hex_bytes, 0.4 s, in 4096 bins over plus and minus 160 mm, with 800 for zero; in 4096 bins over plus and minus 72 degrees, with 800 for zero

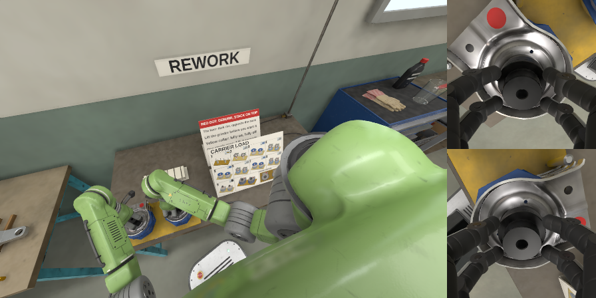R -223 735 221, 0 100 0, 2 0 100, 42, tips 18 -29 147, 18 29 147, -18 30 146, -18 -29 146. L -405 735 161, 0 100 0, 91 0 -41, 42, tips 18 29 146, 18 -29 146, -18 -28 146, -18 29 146. Base. Camera 866, 0 80 60, 100 0 0

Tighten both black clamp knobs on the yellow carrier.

7FE8057FE7FF7F87DFAA98008008008008008008008008008008008008027FE7F880480C7D9AAA800800800800800800800800800800800800800800800
